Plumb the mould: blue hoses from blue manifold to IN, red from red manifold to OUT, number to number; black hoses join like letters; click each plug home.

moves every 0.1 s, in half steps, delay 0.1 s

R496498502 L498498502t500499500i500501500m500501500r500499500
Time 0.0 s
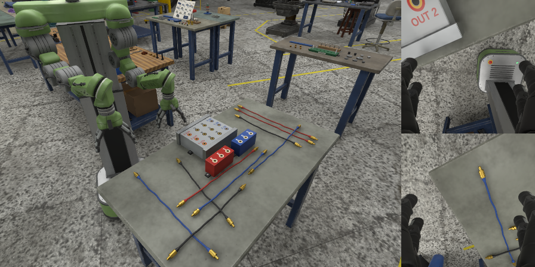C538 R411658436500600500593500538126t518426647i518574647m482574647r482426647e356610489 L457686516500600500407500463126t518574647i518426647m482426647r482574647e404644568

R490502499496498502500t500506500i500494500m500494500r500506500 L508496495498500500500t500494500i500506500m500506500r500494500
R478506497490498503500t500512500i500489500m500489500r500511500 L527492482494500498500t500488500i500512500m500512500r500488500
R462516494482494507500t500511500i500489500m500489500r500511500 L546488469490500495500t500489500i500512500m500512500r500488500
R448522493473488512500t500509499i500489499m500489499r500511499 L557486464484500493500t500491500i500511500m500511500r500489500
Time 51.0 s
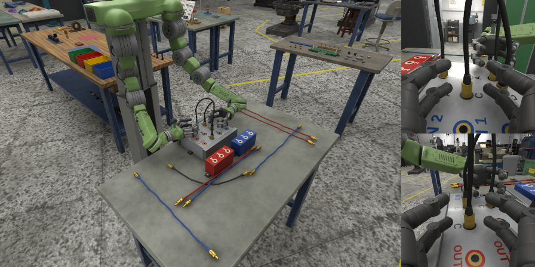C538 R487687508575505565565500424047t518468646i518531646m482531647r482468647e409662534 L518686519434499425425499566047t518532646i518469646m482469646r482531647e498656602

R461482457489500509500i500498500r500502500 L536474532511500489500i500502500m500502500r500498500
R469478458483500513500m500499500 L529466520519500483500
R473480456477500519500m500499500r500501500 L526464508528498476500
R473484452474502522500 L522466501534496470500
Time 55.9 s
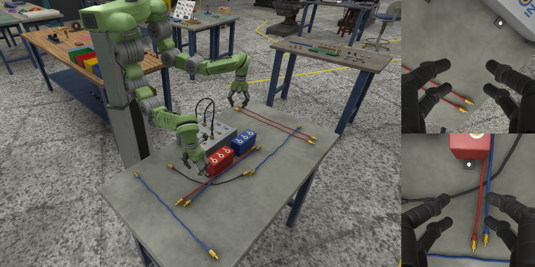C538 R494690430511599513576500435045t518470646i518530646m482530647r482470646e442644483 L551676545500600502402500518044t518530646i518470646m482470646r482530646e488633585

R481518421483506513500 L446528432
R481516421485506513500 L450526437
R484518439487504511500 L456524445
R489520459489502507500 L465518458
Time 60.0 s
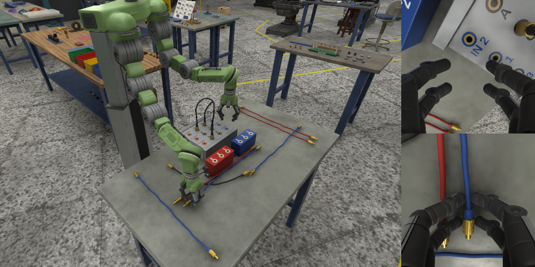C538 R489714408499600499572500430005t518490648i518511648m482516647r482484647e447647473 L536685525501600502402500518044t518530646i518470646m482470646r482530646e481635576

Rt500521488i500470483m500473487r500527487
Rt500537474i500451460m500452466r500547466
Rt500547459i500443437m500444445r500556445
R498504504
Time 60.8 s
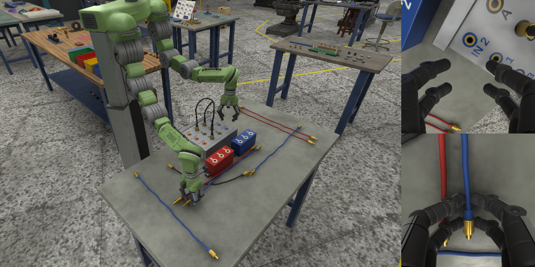C538 R489712408499600499572500431003t518491647i518510647m482513645r482487645e447647473 L536685525501600502402500518044t518530646i518470646m482470646r482530646e481635576

R536468508500454500500
R544480507500446500500
R546490505500446500500
R544492505500454500500
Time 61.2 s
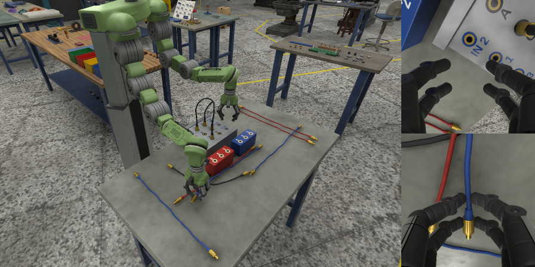C538 R496706409499600498589500455003t518491646i518510647m482513645r482487645e451644473 L536685525501600502402500518044t518530646i518470646m482470646r482530646e481635576

R540488505500466500500
R534488504500476500500
R520490503
R506494504
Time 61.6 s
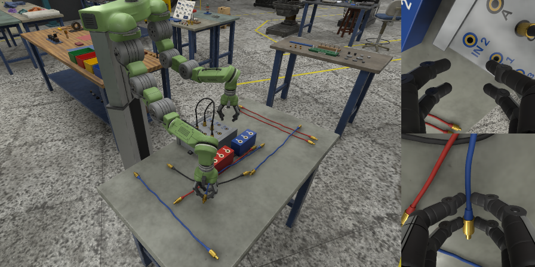C538 R506704410499600499598500482003t518491646i518510647m482513645r482487645e457639470 L536685525501600502402500518044t518530646i518470646m482470646r482530646e481635576

hold
hold
R498498502
hold
B502500499
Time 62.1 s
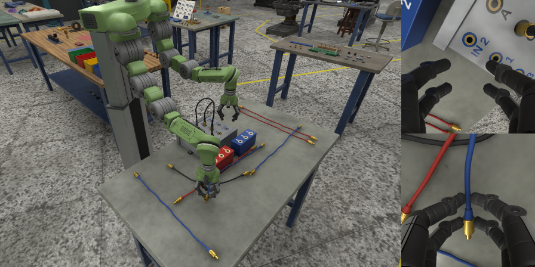C538 R506704410500600499598500482003t518491646i518510647m482513645r482487645e457639470 L536685525501600502402500518044t518530646i518470646m482470646r482530646e481635576

B503500498
B504500497
B505500496
B507500495
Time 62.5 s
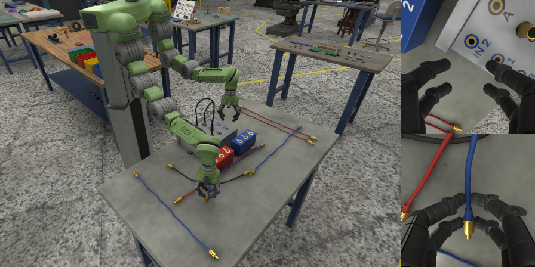C538 R506704409500600499598500481003t518491646i518510647m482513645r482487645e457639470 L537685524501600502402500519044t518530646i518470646m482470646r482530646e482635576

B508499494
R498496504498498500500 B508499494
B509499494
B509500493
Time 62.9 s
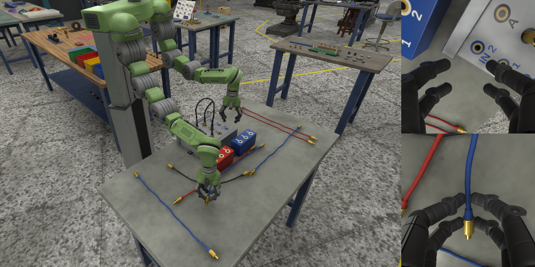C538 R507704406500600498598500480003t518491646i518510647m482513645r482487645e458639468 L540685520501600502402500520044t518530646i518470646m482470646r482530646e484635574

B510499493
B510499492
B511499492
B511499492
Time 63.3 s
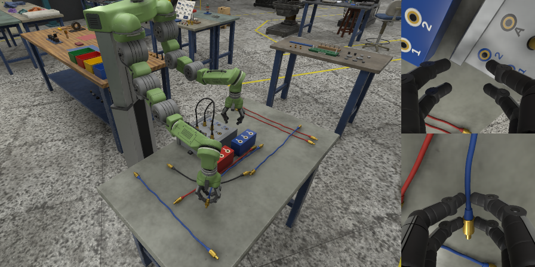C538 R507704402499600498598500478003t518491646i518510647m482513645r482487645e460639466 L543685516501600502403500523044t518530646i518470646m482470646r482530646e489635570

B512499492
R500498502 B511499492
B511500492
R498496504 B510500493
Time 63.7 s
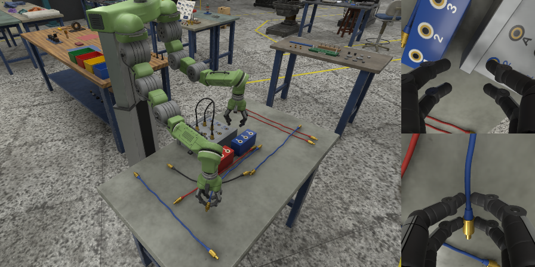C538 R508704399499600498597500476003t518491646i518510647m482513645r482487645e462639464 L545685512501600502403500525044t518530646i518470646m482470646r482530646e493635567

B510499493
B509499493
B508499494
B507500495
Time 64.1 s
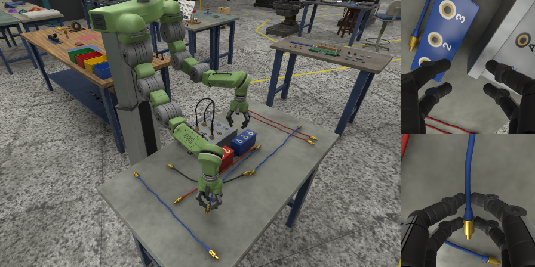C538 R508704395499600498596500474003t518491646i518510647m482513645r482487645e464639461 L548685507501600502404500527044t518530646i518470646m482470646r482530646e497635564

B507499495
B506500496
B505500497
B503500498
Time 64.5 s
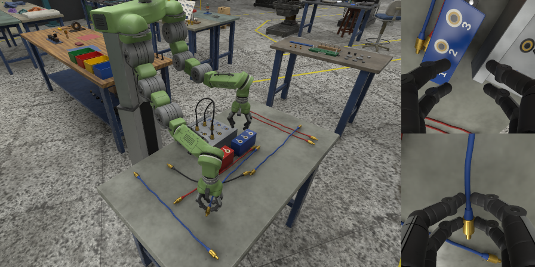C538 R508704394499600498596500473003t518491646i518510647m482513645r482487645e465639460 L550685505501600502404500528044t518530646i518470646m482470646r482530646e499635562

hold
hold
B501500499
B502500498
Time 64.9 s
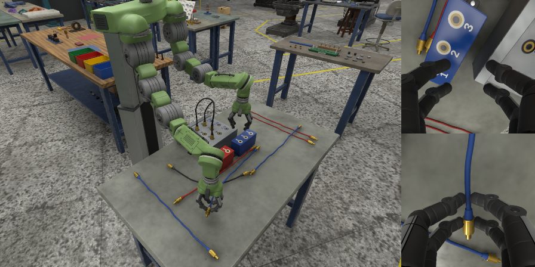C538 R508704393499600498596500472003t518491646i518510647m482513645r482487645e465639459 L550685505501600502404500528044t518530646i518470646m482470646r482530646e500635562

B503500498
B504500498
B505499497
B506499495
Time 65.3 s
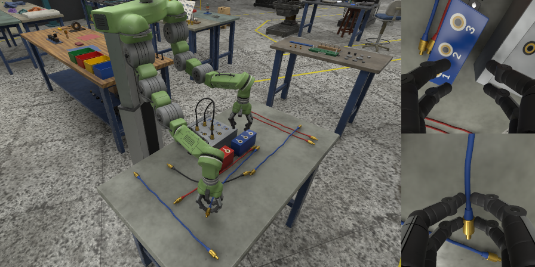C538 R508704392499600498596500472003t518491646i518510647m482513645r482487645e466639459 L551685503501600502404500529044t518530646i518470646m482470646r482530646e501635561

B506499495
B507500494
B508500494
B510499493
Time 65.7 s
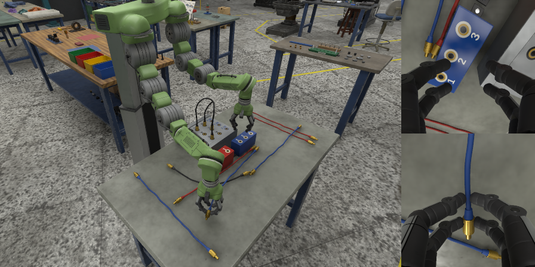C538 R508704390499600498595500470003t518491646i518510647m482513645r482487645e466639457 L552685500501600502405500530044t518530646i518470646m482470646r482530646e503635559

B510499493
B510499493
B510500493
B511499492
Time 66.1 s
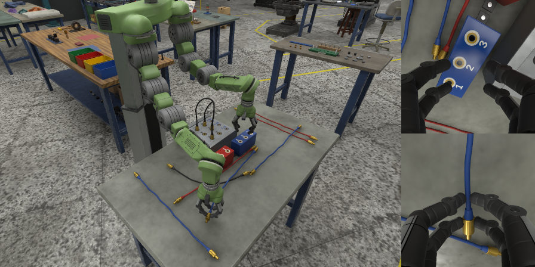C538 R508704386499600498595500468003t518491646i518510647m482513645r482487645e468639455 L555685496501600502405500532044t518530646i518470646m482470646r482530646e507635556

B511499492
B511499492
B511499492
B511499492
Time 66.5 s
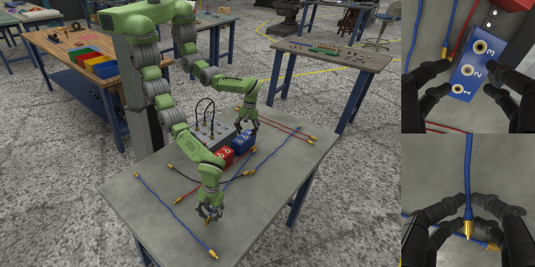C538 R508704383499600498594500466003t518491646i518510647m482513645r482487645e469639452 L557685491501600502406500534044t518530646i518470646m482470646r482530646e510635552

B511499492
B511499492
B510499492
B509500493
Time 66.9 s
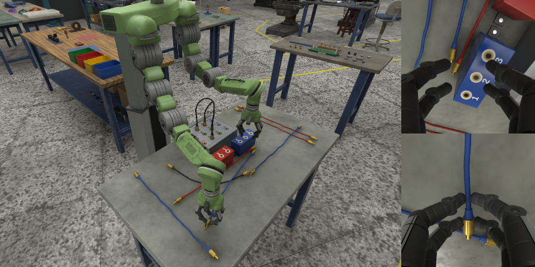C538 R508704379499600498593500464003t518491646i518510647m482513645r482487645e471639449 L560685486501600502407500536044t518530646i518470646m482470646r482530646e514635548

B509500494
B508500495
B507499495
B506499495
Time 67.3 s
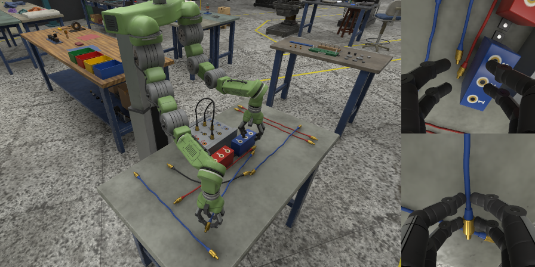C538 R508704376499600498593500462003t518491646i518510647m482513645r482487645e472639447 L561685483501600502407500538044t518530646i518470646m482470646r482530646e517635545

B506499496
B504500497
B503500498
hold
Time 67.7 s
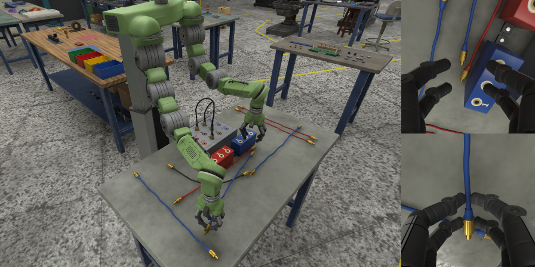C538 R508704374499600498592500461003t518491646i518510647m482513645r482487645e473639445 L562685480501600502408500539044t518530646i518470646m482470646r482530646e519635543

hold
B501500499
B502500498
B504500497
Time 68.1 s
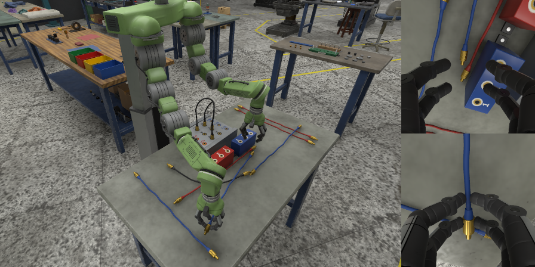C538 R508704374499600498592500461003t518491646i518510647m482513645r482487645e473639445 L562685480501600502408500539044t518530646i518470646m482470646r482530646e519635543

B505500497
B506499496
B507499495
B508499494
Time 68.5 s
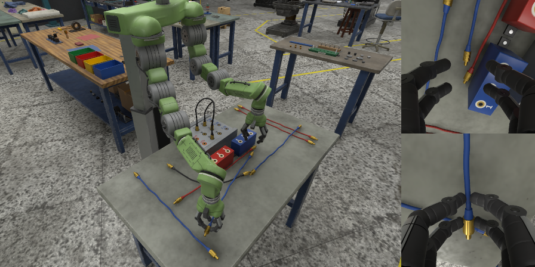C538 R508704373499600498592500460003t518491646i518510647m482513645r482487645e474639444 L564685478501600502408500540044t518530646i518470646m482470646r482530646e521635541

B509500493
B510499493
B511499492
B511499492
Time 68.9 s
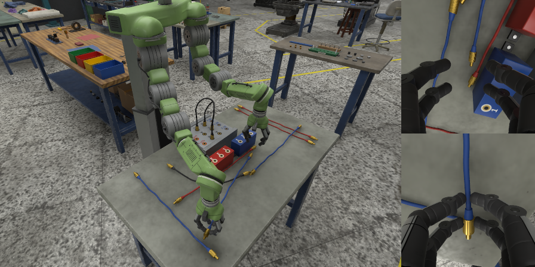C538 R507704369499600498591500458003t518491646i518510647m482513645r482487645e475639441 L566685473501600502409500542044t518530646i518470646m482470646r482530646e525635537

B511500492
B511499492
B511499492
B510499493
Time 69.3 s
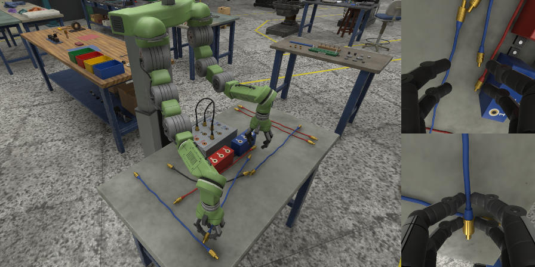C538 R507704366499600498590500456003t518491646i518510647m482513645r482487645e476639438 L567685468501600502410500544044t518530646i518470646m482470646r482530646e527635534

B509500494
B508499494
B507499494
B506499496
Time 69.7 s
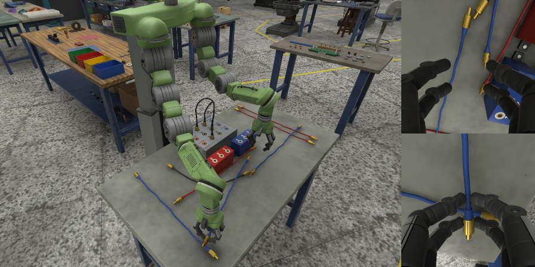C538 R507704363499600498589500455003t518491646i518510647m482513645r482487645e477639436 L569685464501600502411500546044t518530646i518470646m482470646r482530646e530635530

B504500497
B503500498
hold
hold
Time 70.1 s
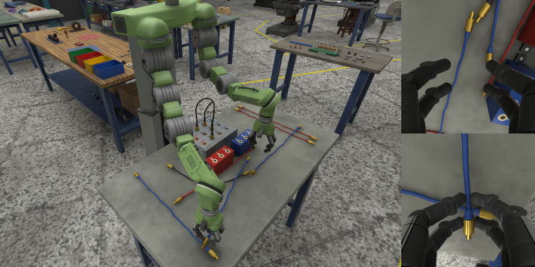C538 R506704361499600498589500454003t518491646i518510647m482513645r482487645e477639435 L570685462501600502411500547044t518530646i518470646m482470646r482530646e532635528

hold
hold
hold
L488512503
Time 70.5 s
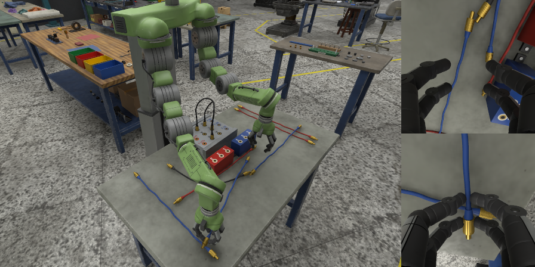C538 R506704361499600498589500454003t518491646i518510647m482513645r482487645e477639435 L569685462501600502411500547044t518530646i518470646m482470646r482530646e532635528

L474526502
L460536503
L456540505
L462542505
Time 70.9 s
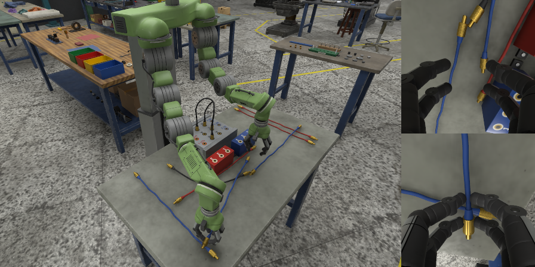C538 R506704361499600498589500454003t518491646i518510647m482513645r482487645e477639435 L564690462501600502411500546044t518530646i518470646m482470646r482530646e529638529

L474538504
L486522503
L496506502
hold
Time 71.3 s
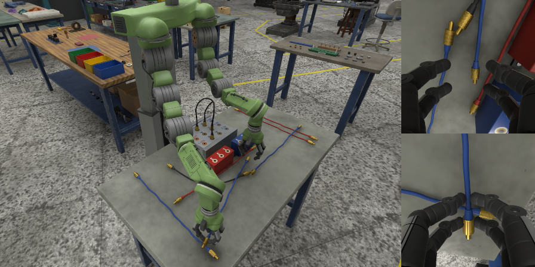C538 R506704361499600498589500454003t518491646i518510647m482513645r482487645e477639435 L559697462501600502412500547044t518530646i518470646m482470646r482530646e526643531

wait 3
R498496504
R498494504 L500498504
hold
hold
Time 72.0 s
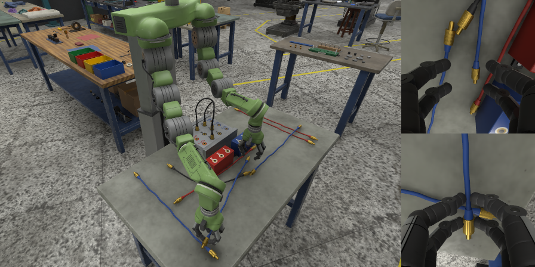C538 R506704361499600498589500454003t518491646i518510647m482513645r482487645e477639435 L559697462501600502411500547044t518530646i518470646m482470646r482530646e526643531

hold
L491514511t500495500i500505500m500505500r500495500
L485532517t500489500i500511500m500510500r500489500
L485548519t500489500i500511500m500511500r500489500
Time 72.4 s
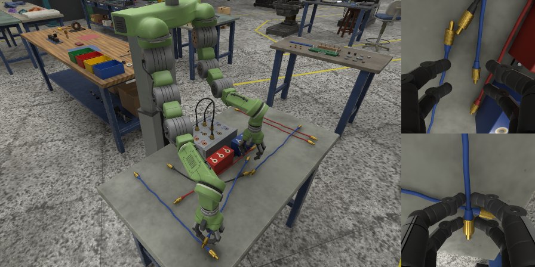C538 R506704361499600498589500454003t518491646i518510647m482513645r482487645e477639435 L559698463501600502411500546043t518529646i518470646m482470646r482529646e525643532

L487554515498500502500t500495498i500508498m500507498r500492498
L491552511t500480492i500529488m500529488r500471487
R500498504 L496544506t500499501i500502501m500502501r500498501
L498536504t500489497i500515495m500515495r500484495
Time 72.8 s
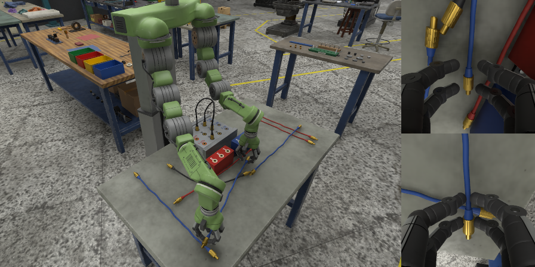C538 R506704361499600498589500454003t519491646i518510647m482513645r482487645e477639435 L556709466500600501411500547015t518516644i518485644m482485644r482514644e524649535

L498530504t500509504i500488505m500489505r500512505
L498526504i500491503m500492503r500513506
Lm500492504r500517508
L500522504m500494502r500519510
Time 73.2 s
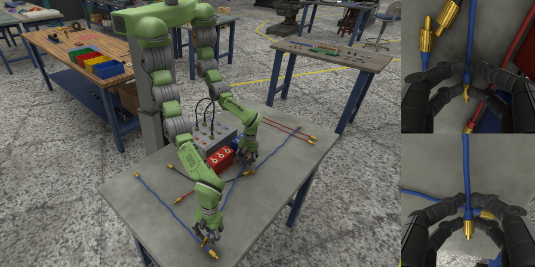C538 R506703362499600498589500454003t519491646i518510647m482513645r482487645e477639435 L556712466501600501411501546012t518515645i518487645m482485645r482506639e524649535

Lm500499501r500519511
Lr500502501
hold
Lr500498500
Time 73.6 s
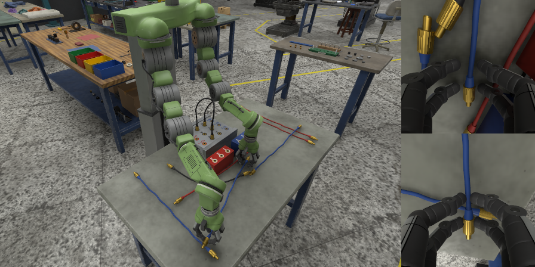C538 R506704361499600498589500454003t519491646i518510647m482513645r482487645e477639435 L557714465500600502411499547020t518518646i518482646m482481647r482522647e524650535

Lm500501499r500498500
Lr500498500
Lr500498500
Lr500498500
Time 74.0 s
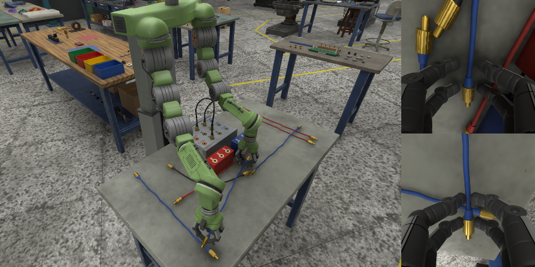C538 R506704362499600498589500454003t519491646i518510647m482513645r482487645e477639435 L556714465500600501411500547020t518518646i518482646m482482646r482520647e524650535

Lt500496500i500504500m500504500r500494500
hold
Lt500496500
Lt500496500i500504500m500504500r500495500
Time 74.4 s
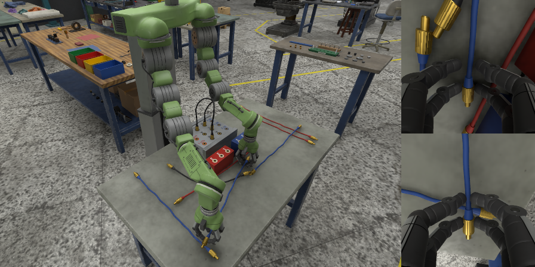C538 R506704362499600498589500454003t519491646i518510647m482513645r482487645e477639435 L556714465500600501411500546015t518515646i518484646m482485646r482517647e524650535

Lt500496500i500504500m500499500r500499500
Lt500496500i500504500
Lt500496500i500504500m500499500
Lt500496500i500504500
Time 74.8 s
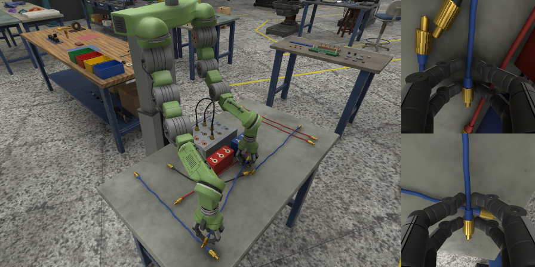C538 R506704362499600498589500454003t519491646i518510647m482513645r482487645e477639435 L556714465500600501412500547006t518511646i518489646m482484646r482516647e524650535

Rt500546462 Lt500496500i500504500
Lt500495500i500505500
Lt500494500
Li500506500
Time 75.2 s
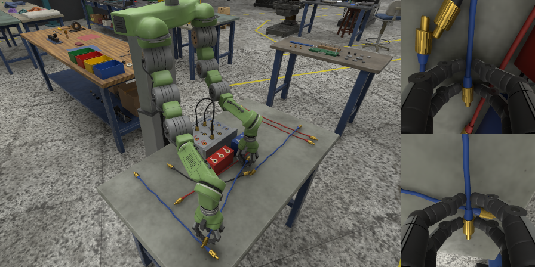C538 R506704362499600498589500454003t519491646i518510647m482513645r482487645e477639435 L556714465500600500412500547005t518510648i518490647m482483647r482516647e524650535

Lt500497499i500503499m500501500
Lt500479489i500528484m500527487r500473487
L500510504502498498500t500463474i500548461m500548466r500452466
Lt500454460i500556439m500556446r500444446
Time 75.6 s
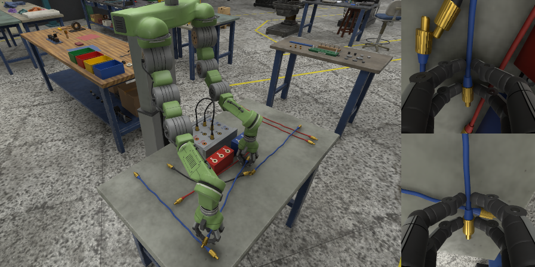C538 R506704362499600498589500454003t519491646i518510647m482513645r482487645e477639435 L556714465500600500412500547003t518509647i518490647m482486646r482514646e524650535

L500504504
L500494504i500556440m500554447
R504500502498500498500 L502480504500500500500t500455462i500556441
R508500503496502494500 L504462500496498502500m500554448r500446448
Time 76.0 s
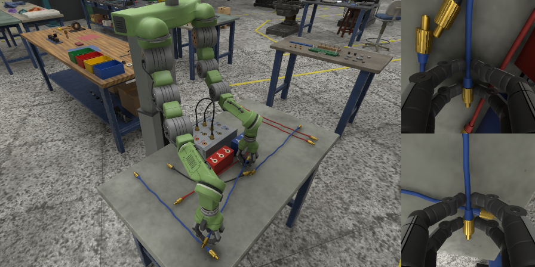C538 R507704361499600498589500454003t519491646i518510647m482513645r482487645e477640435 L556713465500600501411500546003t518509646i518490646m482487645r482513645e523650536

R522504505495504484500 L516446495490496505500
R538508506490508469500 L531434486481492511500
R559510510487508457500 L543426481475488516500e536482502
R579504517483508451500 L551426483469488518500
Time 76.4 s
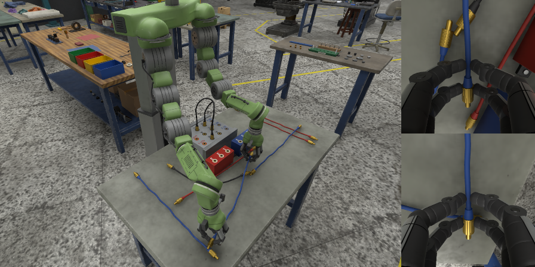C538 R515706362518598491585480451003t519491646i518510647m482513645r482487645e475646439 L562700462494599489409499541003t518509646i518490646m482487645r482513645e528647537

R593496524483504451500 L553434487469488518500
R598486535485502453500 L549440491469490516500
R597480542487500455500 L542448497471492514500
R595474548487500457500 L536450500473494512500
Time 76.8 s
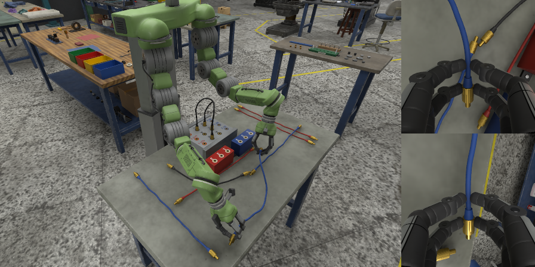C538 R536704368549585481572449452003t519491646i518510647m482513645r482487645e473655450 L572688459484593467406497535003t518509646i518490646m482487645r482513645e535644540

R591472554489498459500 L534456502475494510500
R586468560491498461500 L530458504475494510500
R580466565492498463500 L528462506477496511500
R576462569494496466500 L528464508477496509500
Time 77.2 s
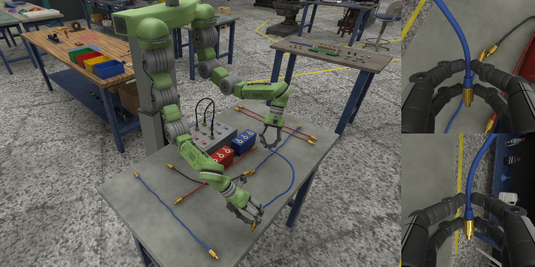C538 R552699377568570477557430456003t519491646i518510647m482513645r482487645e472660458 L578680459479585452405495532003t518509646i518490646m482487645r482513645e538644543

R571460573494496466500 L525466510478496507500
R567458579496496466500 L523466512480496507500
R561458584498496466500 L521466511480498507500
R556456586498496466500 L521466513480498507500
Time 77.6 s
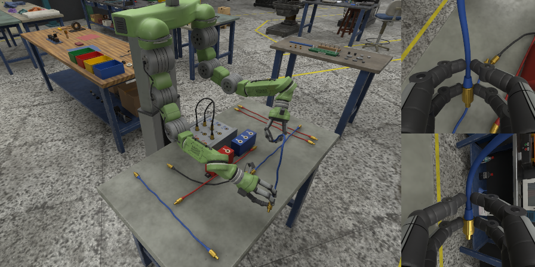C538 R567690393583551477540418460003t519491646i518510647m482513645r482487645e471665469 L583673460477576439405495530003t518509646i518490646m482487645r482513645e541644547

R550456589500496466500 L519468513478498507500
R542454593502496466500 L517470515478498507500
R534452594502498466500 L517470515480498507500
R528450596504498468500 L517468515480498507500
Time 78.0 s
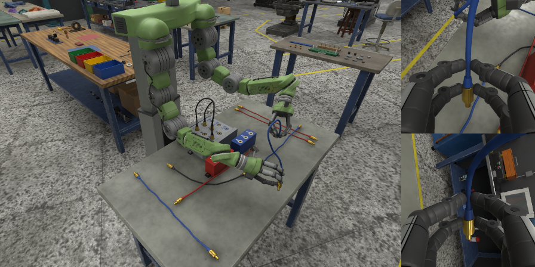C538 R578680411593531479520411460003t519491646i518510647m482513645r482487645e467669479 L587666462474564428405495530003t518509646i518490646m482487645r482513645e543645551

R520450597506498468500 L515468517478498505500
R510448599508498466500 L515470519478498505500
R498448598510500467500 L515470519476500504500
R488444595514500465500 L515468521476500504500
